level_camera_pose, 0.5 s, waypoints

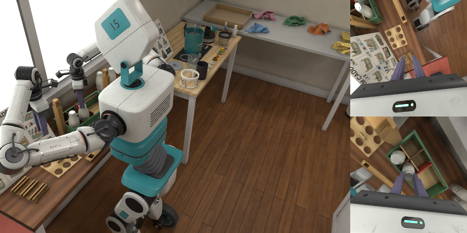R -428 1014 1285, -1 100 1, -22 -1 98, 31. L -477 861 909, 0 100 0, 73 0 -68, 26. Base. Camera 1184, 4 64 77, 100 -6 0
R393753571499600501478499598031 L381715477500600500573500432026 B500500500

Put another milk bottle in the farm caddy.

R393756571499600501478499598021
